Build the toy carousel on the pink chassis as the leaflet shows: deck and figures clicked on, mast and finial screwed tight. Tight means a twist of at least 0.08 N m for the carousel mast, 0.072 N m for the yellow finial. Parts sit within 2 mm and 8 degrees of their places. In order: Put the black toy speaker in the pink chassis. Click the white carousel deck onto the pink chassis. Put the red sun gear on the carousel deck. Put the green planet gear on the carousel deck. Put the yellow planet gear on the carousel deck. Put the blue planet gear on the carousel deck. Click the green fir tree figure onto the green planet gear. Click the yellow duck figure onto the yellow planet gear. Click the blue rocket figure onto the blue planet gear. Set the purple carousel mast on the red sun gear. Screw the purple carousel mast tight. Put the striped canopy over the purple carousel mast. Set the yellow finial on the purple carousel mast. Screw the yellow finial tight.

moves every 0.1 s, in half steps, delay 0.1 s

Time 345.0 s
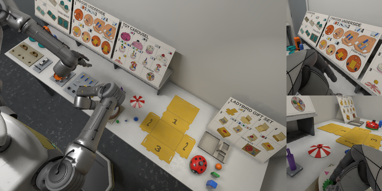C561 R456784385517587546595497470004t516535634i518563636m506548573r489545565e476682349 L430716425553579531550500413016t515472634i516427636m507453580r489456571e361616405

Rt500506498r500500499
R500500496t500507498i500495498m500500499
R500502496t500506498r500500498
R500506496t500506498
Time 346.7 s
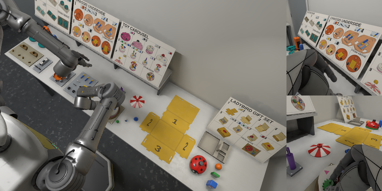C561 R456785385517587546595497470006t516534634i517564635m507548571r489545562e476683349 L430716425553579531550500413016t515472634i516427636m507453580r489456571e361616406

R499482492t499494500i499507500m500500502r500499504
R498466488t500497500i499505500m500500502r500499506
R496448485t500501500m500498505r500499506
R496450487m500498505r500500504
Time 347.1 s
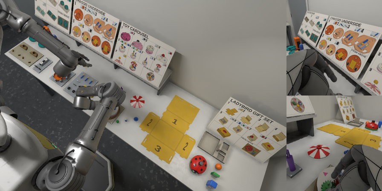C561 R456781384517587546595497470015t515529634i517570635m507548573r489544566e477680349 L430716425553579531550500413016t515472634i516427636m507453580r489456571e361616405

Rm500500505
R500494496m500500502r500500501
Rm500500502r500500501
Rm500500502
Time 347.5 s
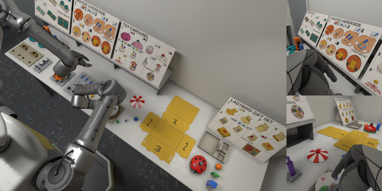C561 R455775383517587546595497470012t515530634i517571636m507547578r489544570e478675349 L430716425553579531550500413016t515472634i516427636m507453580r489456571e361616405

R517480494 L487514508500498500500t500499500i500501500
R546448486 L464540532498494502500
R571424481 L447562552498490504500
R579418478 L441570557497488506500
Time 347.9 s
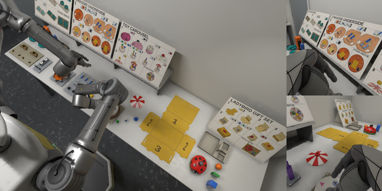C561 R461768381517587546595497470012t515530634i516571636m507547580r489544571e485666346 L425721430552580531552500415015t515471634i517428636m507453580r489456571e357622409

R579418478 L441570557498488504500e479548524
R577418477 L441568555498488504500e467556526
R577416477 L441568555498488504500e458566527
R577416477 L439568557498488504500e463564524
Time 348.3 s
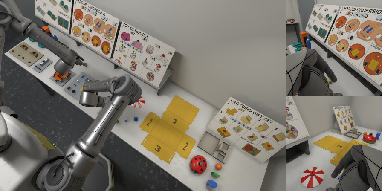C561 R478752377516587547595498470012t515530634i516571636m507547580r489544571e500649336 L413737443546582534559499419014t515471634i517428636m507453580r489456571e350633414

R579418478 L439568557498488504500e476554517
R579418478 L441568557498488504500e480552516
R579418478 L442570557496488503500e466566516
R579418478 L442568557496488503500e468566514
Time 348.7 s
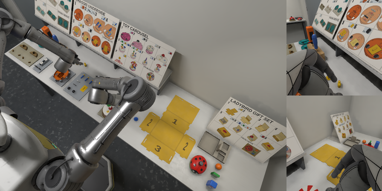C561 R492737374517587546595498470012t515530634i516571636m507547580r489544571e509637324 L401750454542584535565499424014t515471634i517428636m507453580r489456571e346641417

R577418477 L439568557498490504500e487556510
R577418479500500498500 L441566557498490504500e495554509
R561436481 L443568555498488504500e501554508
R532466488 L442568557498488504500
